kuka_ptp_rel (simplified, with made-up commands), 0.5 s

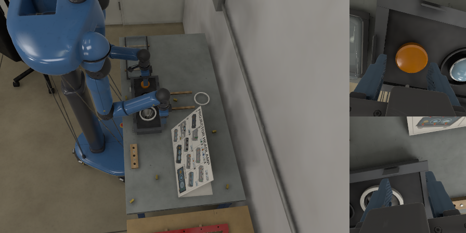R joints 0 -9 124 0 -114 0, 371 -215 142, 2 0 -100, 0 -100 0, 54. L joints -30 -17 125 0 -108 33, 289 92 112, 0 0 -100, 4 -100 0, 64. Torso joints 784. Base. Camera 246 -1055 1587, 11 50 -86, 99 -13 6

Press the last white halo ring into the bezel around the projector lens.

R: PTP_REL {A1 0.06, A2 0.06, A3 -0.10, A4 0.02, A5 0.02, A6 -0.06}
L: PTP_REL {A1 13.67, A2 -1.64, A3 2.17, A4 0.13, A5 -0.81, A6 4.24}
L: GRIP(24.7)
